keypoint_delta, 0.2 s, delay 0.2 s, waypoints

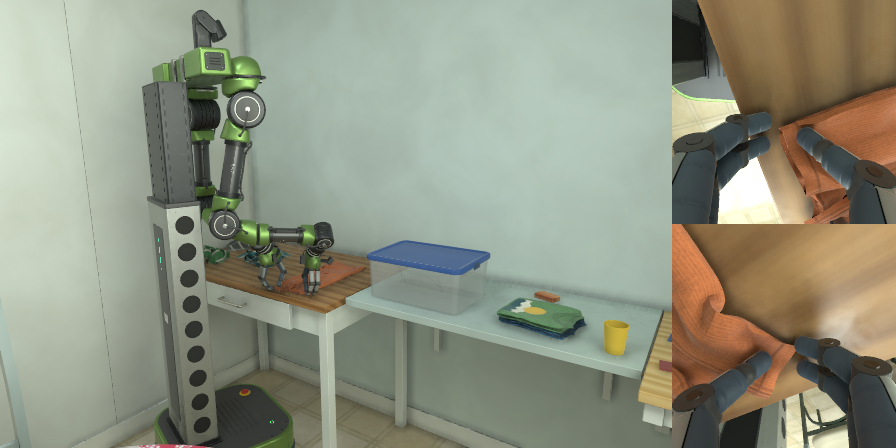R -117 601 1741, -13 99 -4, 44 3 -90, 20, tips 0 -19 146, 12 18 147, -12 18 147. L -256 602 1814, 7 100 5, 83 -9 55, 22, tips 0 20 146, 12 -19 146, -12 -19 147. Base. Camera 1400, 0 20 98, 100 2 0

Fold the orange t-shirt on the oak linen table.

R500504500498500504502500496t500500500i500502501m500500500 L500504500504500502496500498t500501500i500500500m500500500 B500500500
